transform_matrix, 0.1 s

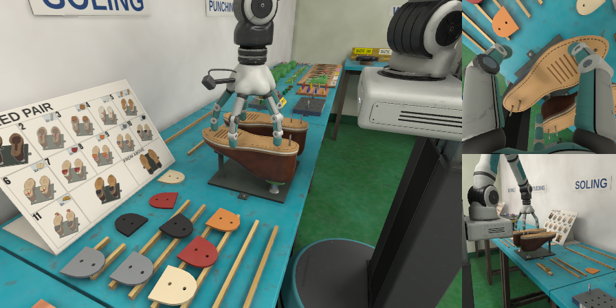R 394 251 978, 2 -1 -100, -8 -100 1, 147, tips 0 -78 147, 79 -26 147, 49 67 147, -49 67 147, -79 -25 147. Base. Camera 208 773 1209, 36 -80 -48, -91 -40 -1
matrix: 0.996 -0.082 0.024 0.394 -0.082 -0.997 -0.010 0.251 0.024 0.008 -1.000 0.978; gripper: 0.147; thumb: 0.000 -0.078 0.147; index: 0.079 -0.026 0.147; middle: 0.049 0.067 0.147; ring: -0.049 0.067 0.147; little: -0.079 -0.025 0.147
base: 0.000 0.000 0.000

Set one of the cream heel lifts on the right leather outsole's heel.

matrix: 0.997 0.075 0.024 0.396 0.075 -0.997 -0.007 0.296 0.024 0.009 -1.000 0.981; gripper: 0.131; thumb: 0.000 -0.072 0.147; index: 0.069 -0.023 0.147; middle: 0.043 0.058 0.147; ring: -0.043 0.058 0.147; little: -0.069 -0.022 0.147
